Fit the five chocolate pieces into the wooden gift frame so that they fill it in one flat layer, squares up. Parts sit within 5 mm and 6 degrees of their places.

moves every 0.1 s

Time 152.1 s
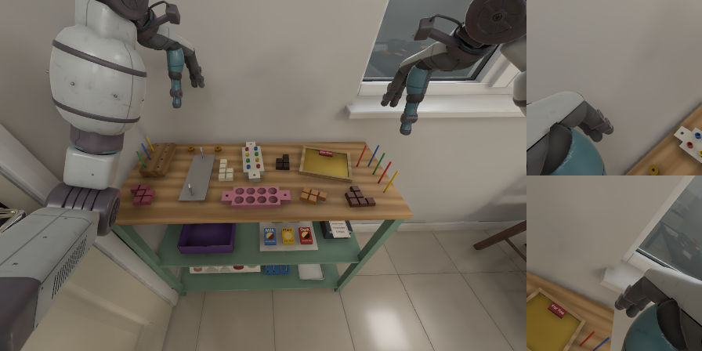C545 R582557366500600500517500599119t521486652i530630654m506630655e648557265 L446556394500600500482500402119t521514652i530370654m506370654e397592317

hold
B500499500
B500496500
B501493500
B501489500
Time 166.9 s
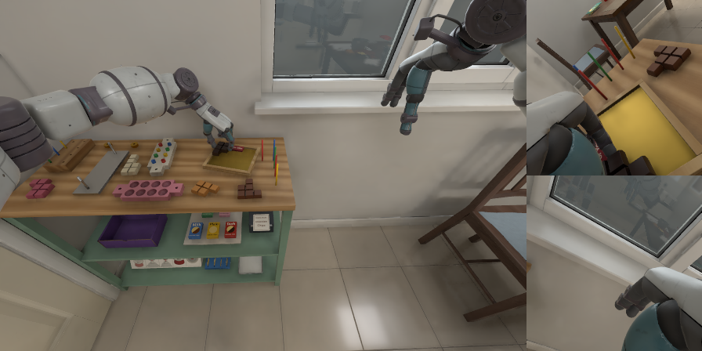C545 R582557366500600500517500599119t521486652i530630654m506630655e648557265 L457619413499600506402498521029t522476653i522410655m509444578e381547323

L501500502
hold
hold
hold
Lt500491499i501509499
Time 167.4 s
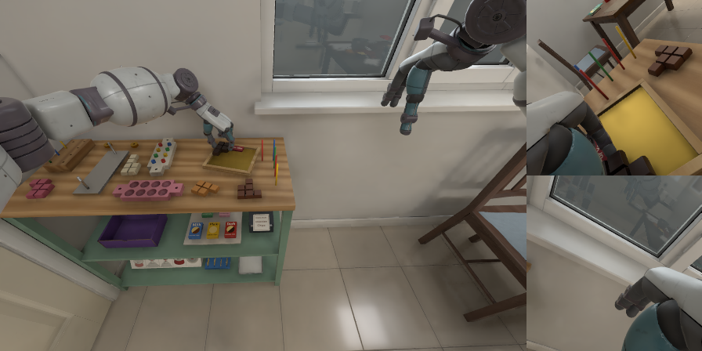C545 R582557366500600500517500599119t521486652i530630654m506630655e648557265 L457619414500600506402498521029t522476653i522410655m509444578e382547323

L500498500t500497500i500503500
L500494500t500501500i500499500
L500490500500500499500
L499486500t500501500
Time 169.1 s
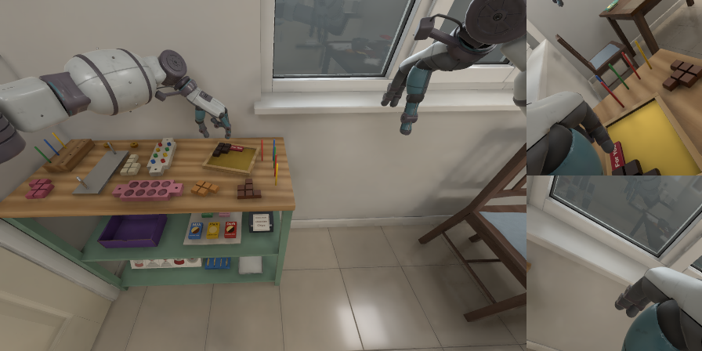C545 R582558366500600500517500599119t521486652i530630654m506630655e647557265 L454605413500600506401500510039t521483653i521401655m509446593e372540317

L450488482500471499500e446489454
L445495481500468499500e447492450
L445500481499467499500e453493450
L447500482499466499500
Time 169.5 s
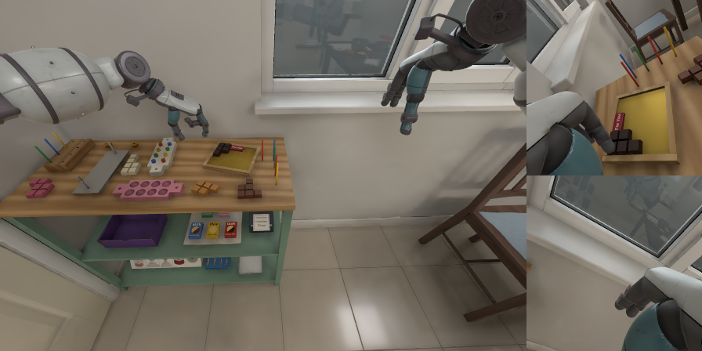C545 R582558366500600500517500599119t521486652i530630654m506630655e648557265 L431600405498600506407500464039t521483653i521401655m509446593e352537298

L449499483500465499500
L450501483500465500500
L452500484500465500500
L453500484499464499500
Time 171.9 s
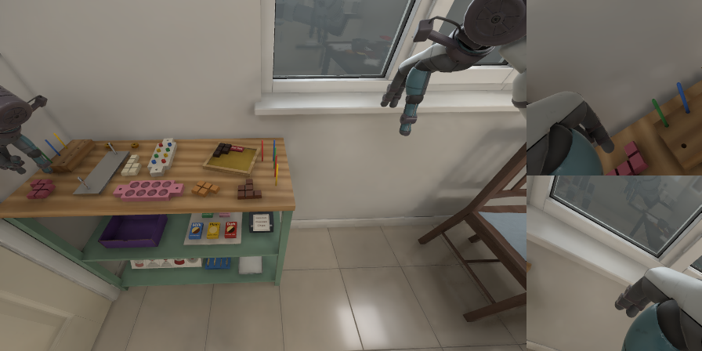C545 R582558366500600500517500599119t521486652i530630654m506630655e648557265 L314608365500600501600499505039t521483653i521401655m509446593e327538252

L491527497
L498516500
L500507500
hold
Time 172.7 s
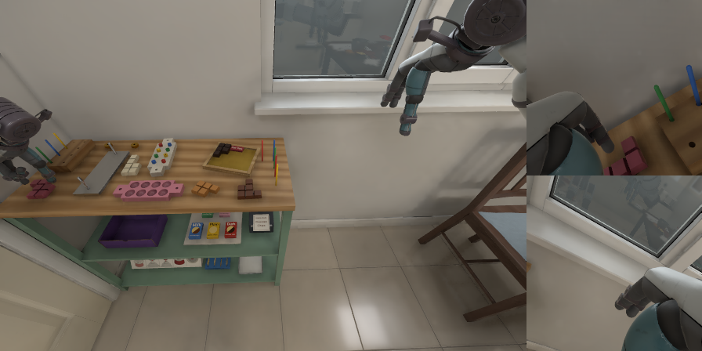C545 R582558366500600500517500599119t521486652i530630654m506630655e648557265 L311617364500600500600500510039t521483653i521401655m509446593e328539253

L496513498
L498511499
L500510500
L500509500
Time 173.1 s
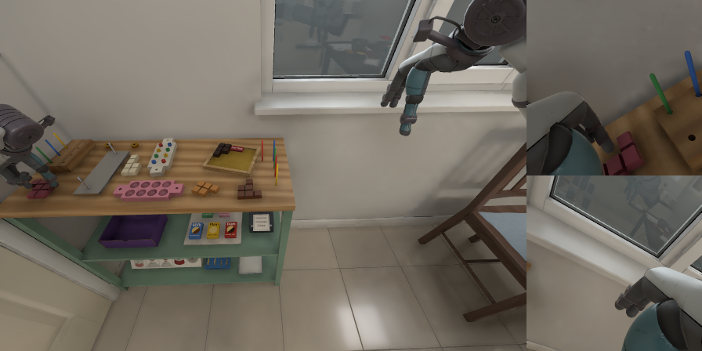C545 R582558366500600500517500599119t521486652i530630654m506630655e648557265 L310621363501600500600499509039t521483653i521401655m509446593e328539254

L500507500
L500505500
L500503500
hold
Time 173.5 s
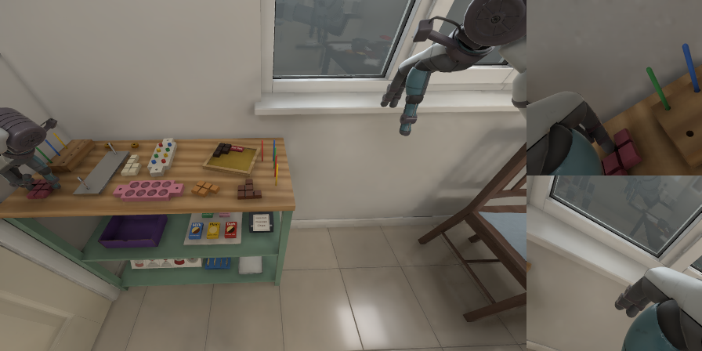C545 R582558366500600500517500599119t521486652i530630654m506630655e648557265 L310623363501600500600499509039t521483653i521401655m509446593e328539254

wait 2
Lt500496500i500504500
Lt500494500i500505500
Li500505500
Lt500496500i501505500
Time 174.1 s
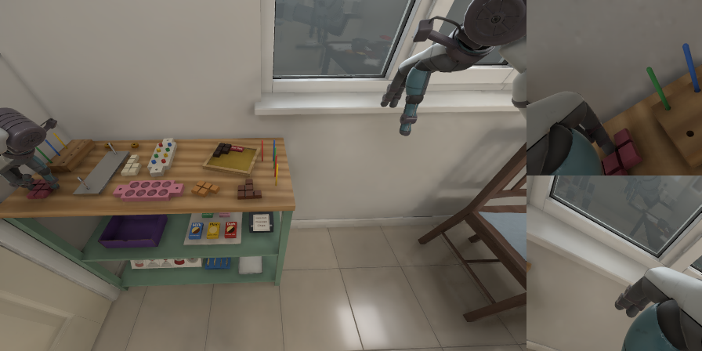C545 R582558366500600500517500599119t521486652i530630654m506630655e648557265 L310623363501600500600499509032t521478653i521405655m509446593e328539254

Lt500497500i501505500
Lt500497500i500505500
Lt500498500i500502500
Lt501494499i501506499m500500497
Lt501489498i501510498m500501496
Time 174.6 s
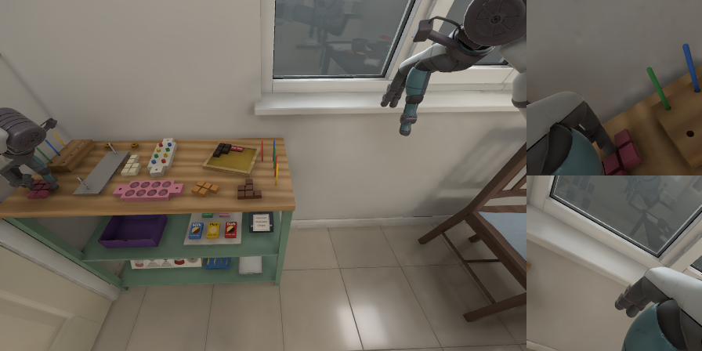C545 R582558366500600500517500599119t521486652i530630654m506630655e648557265 L310623363501600500600499509030t521477653i522408655m509446593e328539254

Lt501489498i501511498m500500496
L500495500t501488498i501512498m500500496
L501486500m500500496
L502474500m500500496
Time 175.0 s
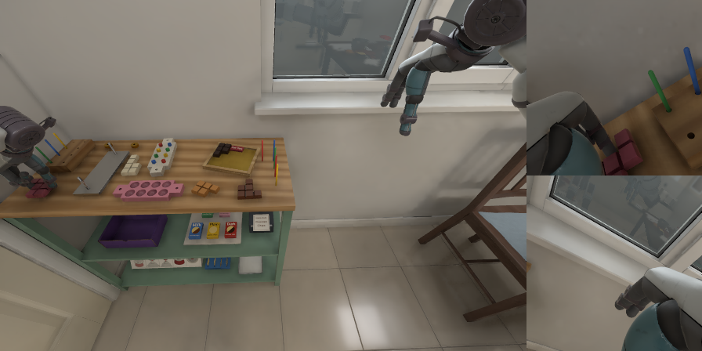C545 R582558366500600500517500599119t521486652i530630654m506630655e648557265 L310621363501600500600499509028t521475653i522410655m509446587e328539253

L505462501500501500500m500500496
L514456503500506500500
L528459506500514500500m500500496
L541470509500522501500
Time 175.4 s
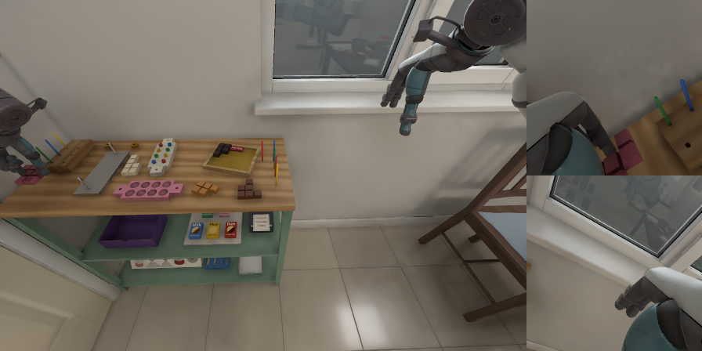C545 R582558366500600500517500599119t521486652i530630654m506630655e648557265 L316606364501600500600499500028t521475653i522410655m509446582e327537250

L550482512500527501500
L554493512500529500500m500499498
L554499513500531499500
L553500513500532499500
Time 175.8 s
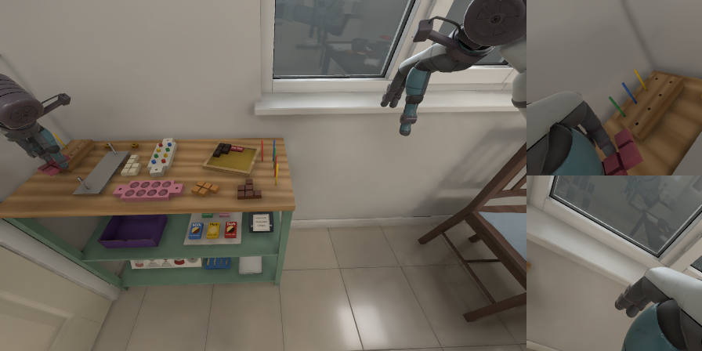C545 R582558366500600500517500599119t521486652i530630654m506630655e648557265 L337601369499600500592500461028t521475653i522410655m509445579e327537248

L553500512500533500500
L552500512500534500500
L550501512500534499500
L548501512500534499500
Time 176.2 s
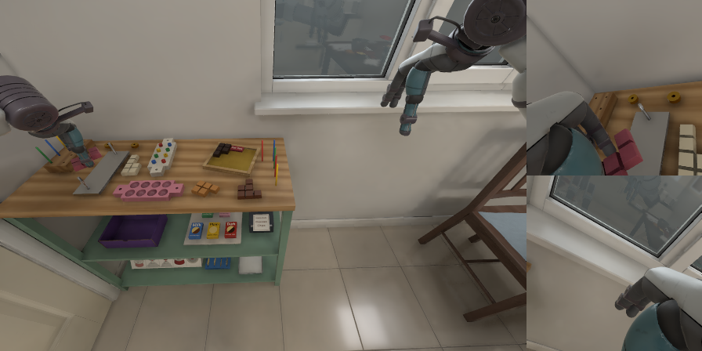C545 R582558366500600500517500599119t521486652i530630654m506630655e648557265 L358601374499600500564501424028t521475653i522410655m509445579e327537249

L547501511500534499500
L546501511500534499500
L546501511500534499500
L546501511500534499500
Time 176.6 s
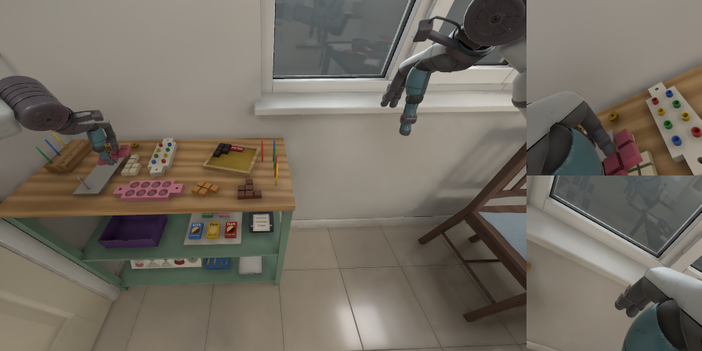C545 R582558366500600500517500599119t521486652i530630654m506630655e648557265 L377601379498600500522500403028t521475653i522410655m509445579e327537252

L546500511500534499500
L545500511500533499500e505501520
L545501511499533498500e507500524
L545500511499534498500e509500527
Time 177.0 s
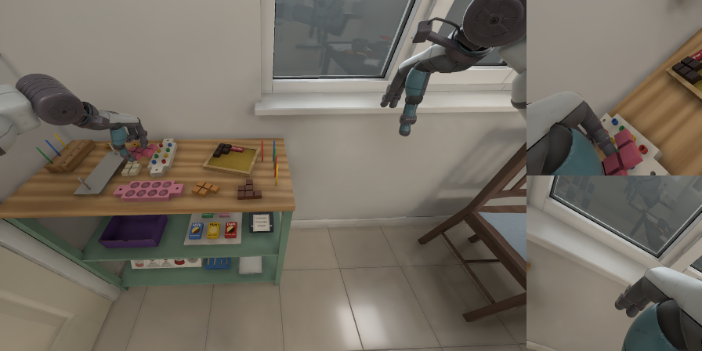C545 R582558366500600500517500599119t521486652i530630654m506630655e648557265 L393601382498600500482500402028t521475653i522410655m509445579e330538260

L546501511499534499500
L547500512500534499500
L548501512500534499500
L548501512500534499500
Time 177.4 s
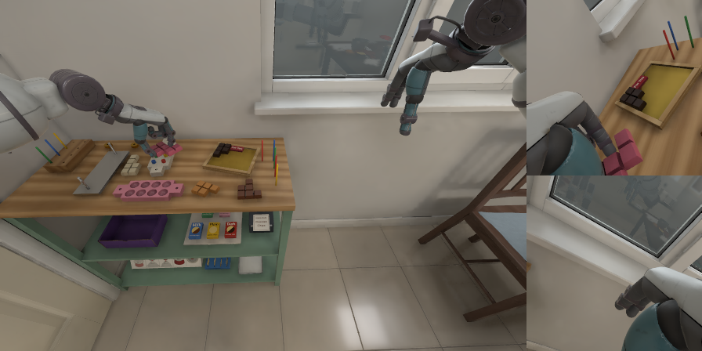C545 R582558366500600500517500599119t521486652i530630654m506630655e648557265 L414601387499600501434500425028t521475653i522410655m509445579e336540273

L549500512499534499500
L551500512499534499500e530506548
L553500513499533500500e534505549
L554500513500532500500e540506552
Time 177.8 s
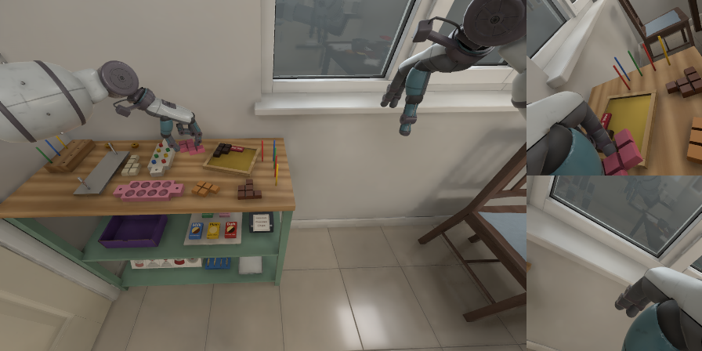C545 R582558366500600500517500599119t521486652i530630654m506630655e648557265 L432601391500600500409500458028t521475653i522410655m509445579e347542292

L555500513500532500500e545508552
L554503513500530500500e547508548
L554507513500528500500e550509545
L547516511500523500500e548510540
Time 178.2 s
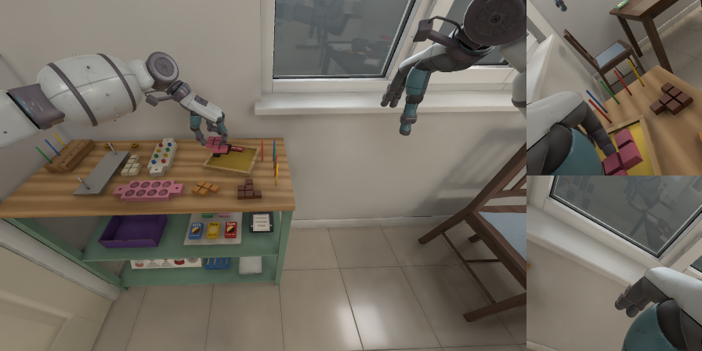C545 R582558366500600500517500599119t521486652i530630654m506630655e648557265 L454602397500600501400500500028t521475653i522410655m509445579e366546312

L536525509500517500500
L521528505500510501500
L510524502
L503514500
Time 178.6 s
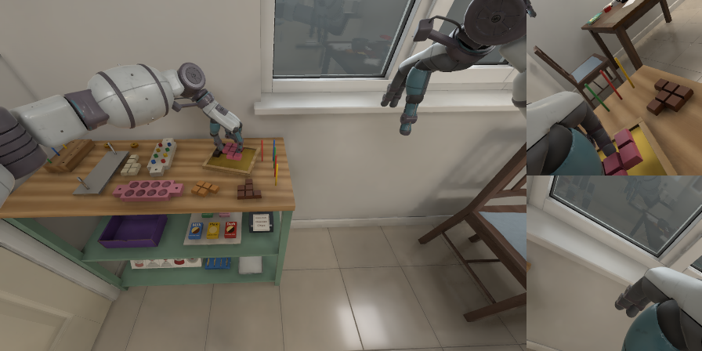C545 R582558366500600500517500599119t521486652i530630654m506630655e648557265 L467612400499600500402499522028t521475653i522410655m509445579e378550320

L500506500
hold
hold
hold
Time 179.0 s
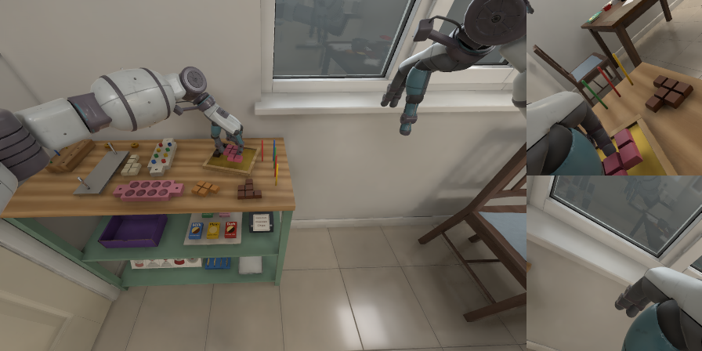C545 R582558366500600500517500599119t521486652i530630654m506630655e648557265 L467614400499600501402499522028t521475653i522410655m509445579e378551320

L498502494499500499500
L497503488
L497503489
L499501496
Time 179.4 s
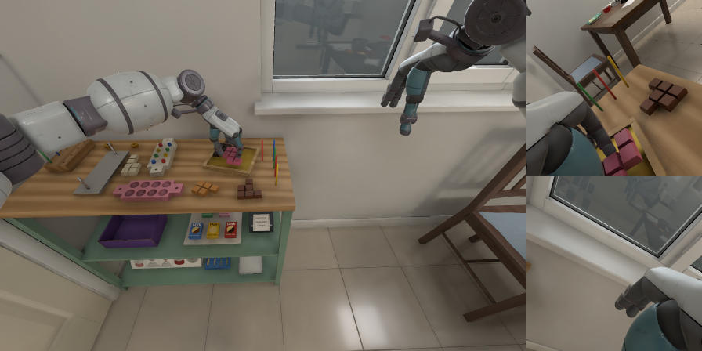C545 R582558366500600500517500599119t521486652i530630654m506630655e648557265 L467615397500600500402500522028t521475653i522410655m509445579e375552318

L500501500
L501503500
L500504500
L500505500
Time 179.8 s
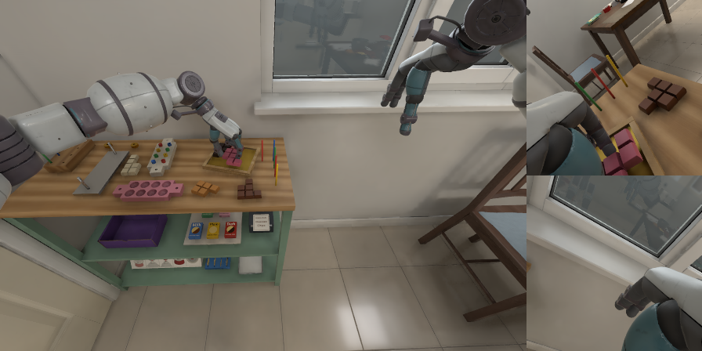C545 R582558366500600500517500599119t521486652i530630654m506630655e648557265 L467616397500600500402500522028t521475653i522410655m509445579e375553318

L500505500
L500506500
L500506500
L500506500e501499501
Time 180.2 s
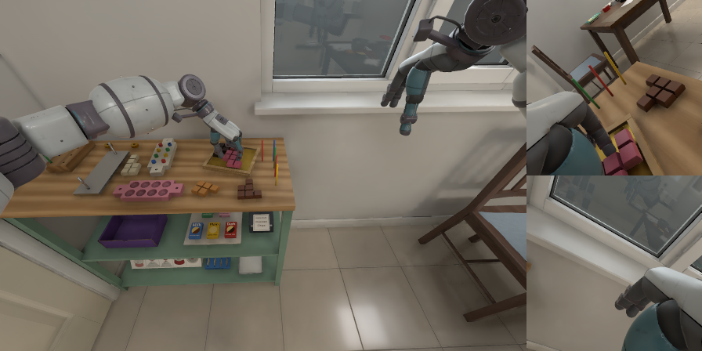C545 R582558366500600500517500599119t521486652i530630654m506630655e648557265 L467618397500600500402500522028t521475653i522410655m509445579e376554318

L500505499
L499503498
L499503498
L500502499
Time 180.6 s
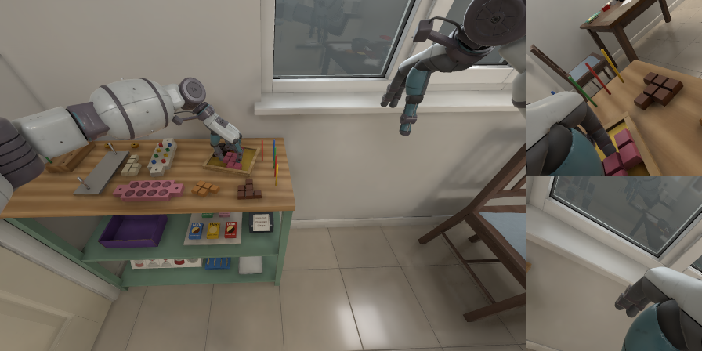C545 R582558366500600500517500599119t521486652i530630654m506630655e648557265 L466620396500600500402500522028t521475653i522410655m509445579e375554318

hold
L500500500500501500500
L500500500
hold
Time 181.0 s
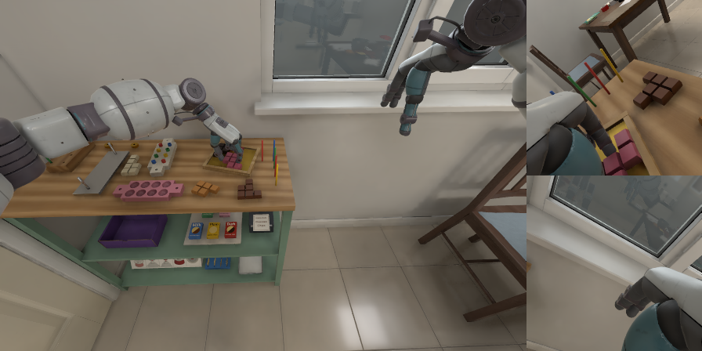C545 R582558366500600500517500599119t521486652i530630654m506630655e648557265 L466621396500600500403500522028t521475653i522410654m509445579e375554318

hold
L500499500t500494499i501506499
L500498500t500500499i500501500
L500494500t500501500i500499500
L500490500
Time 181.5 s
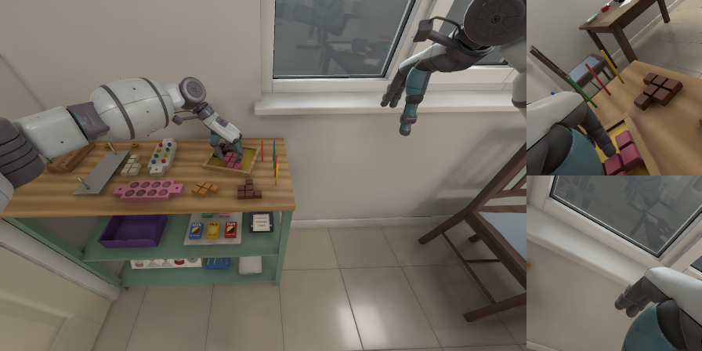C545 R582558366500600500517500599119t521486652i530630654m506630655e648557265 L467619396500600500403500522030t521477653i522409655m509445579e375554318

L500485500t500501500i500499500
L500484500t500503500i499496500m500501505
L500486500t500504500i499495500m500500507
L500491500m500500507
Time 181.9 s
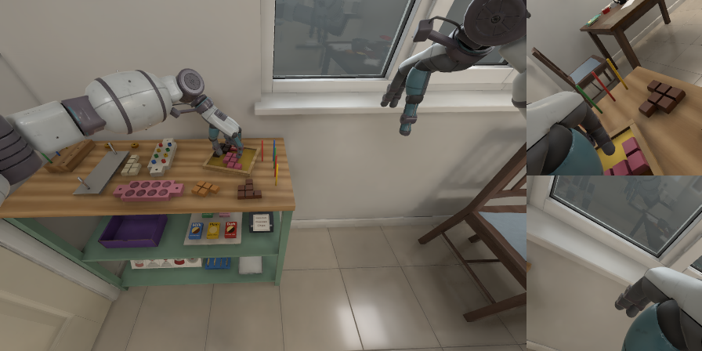C545 R582558366500600500517500599119t521486652i530630654m506630655e648557265 L466614396500600500403500522033t521479653i521405655m509446583e375552318

L500495500m500500508
Li500499500m500500507
Lm500500505
hold
hold
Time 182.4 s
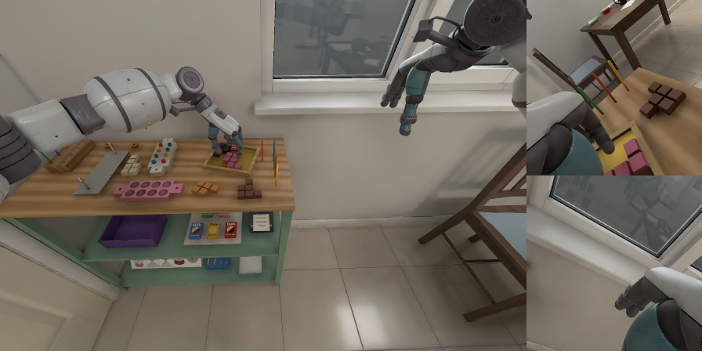C545 R582558366500600500517500599119t521486652i530630654m506630655e648557265 L466613396500600500403500522036t521481653i521403655m509445592e375552318

L504499492500498500500t500502500i500498500e495496497
L509498482500496500500e489495493
L515498469500493500500e482496487
L518499460500490500500e478495484
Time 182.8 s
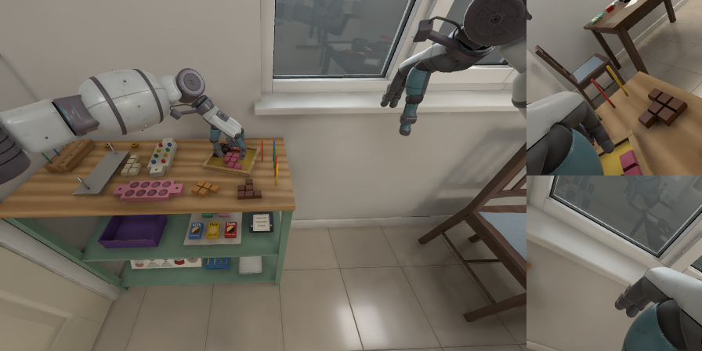C545 R582558366500600500517500599119t521486652i530630654m506630655e648557265 L469612392500600500402500519038t521482653i521402655m509445592e371550315

L523499453500487500500
L524500450500486500500
L523502452500488500500
L520504459500490499500
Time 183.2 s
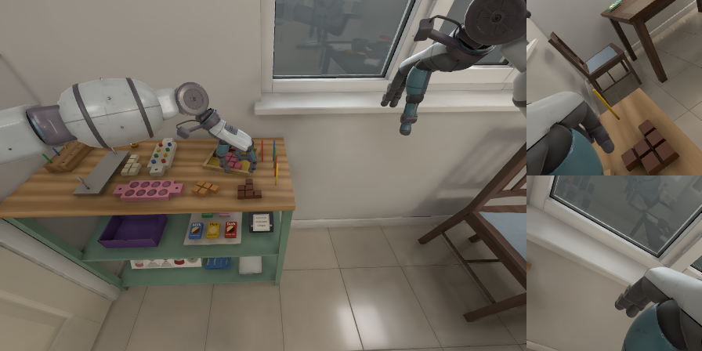C545 R582558366500600500517500599119t521486652i530630654m506630655e648557265 L478612373499600500400499501039t521482653i521402655m509445592e363548309

L514507471500494499500e494498494
L508508483500497499500
L504505493
hold
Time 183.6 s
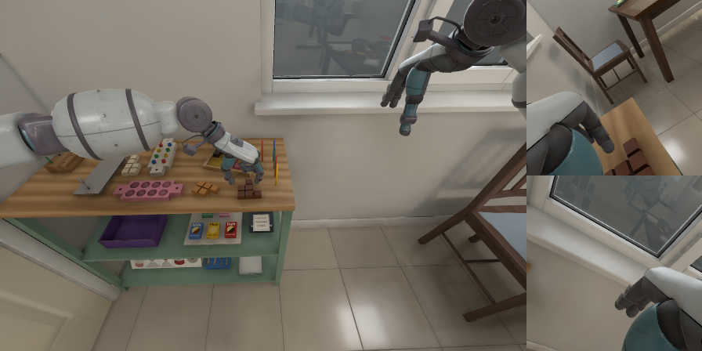C545 R582558366500600500517500599119t521486652i530630654m506630655e648557265 L483615362500600500400500494039t521482653i521401655m509445592e361548307

L500500500500500500500
L500500500
hold
L500504500500499500500
L500514499500498500500
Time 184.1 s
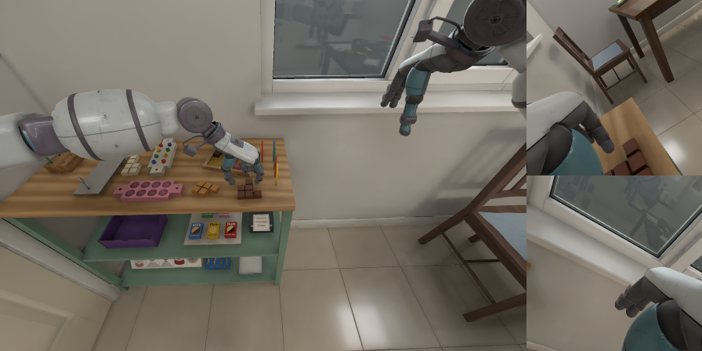C545 R582558366500600500517500599119t521486652i530630654m506630655e648557265 L483615362500600500400500493039t521482653i521401655m509445592e361548307

L500518499
L501516499500499499500
L501510500
L500507500
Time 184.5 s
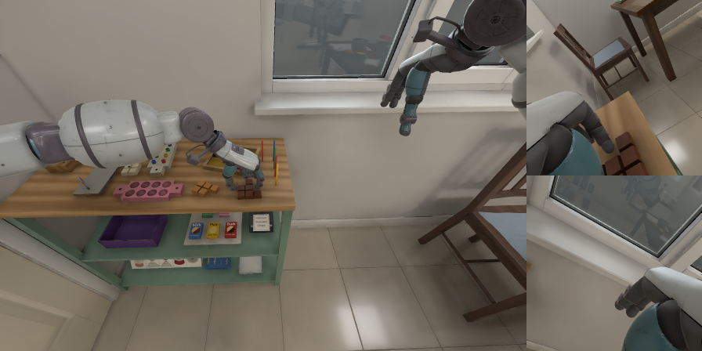C545 R582558366500600500517500599119t521486652i530630654m506630655e648557265 L484621361500600500400500491039t521482653i521401655m509445592e361551307

L500504500
hold
hold
hold
Lt500496500i500504500
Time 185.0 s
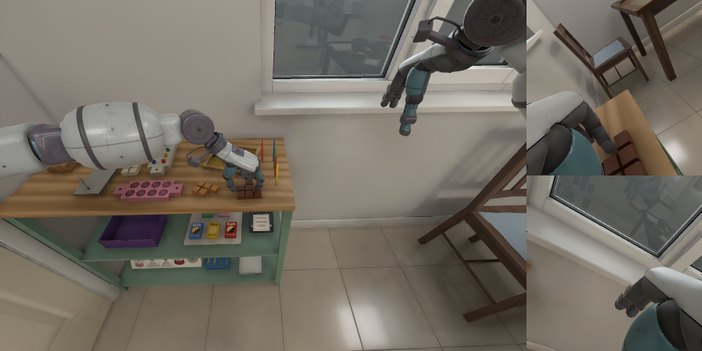C545 R582558366500600500517500599119t521486652i530630654m506630655e648557265 L484623362500600500400500491039t521482653i521401655m509445592e361552307

Lt500495500i500505500
Li500505500
Lt500496500i501505500
Li501505500
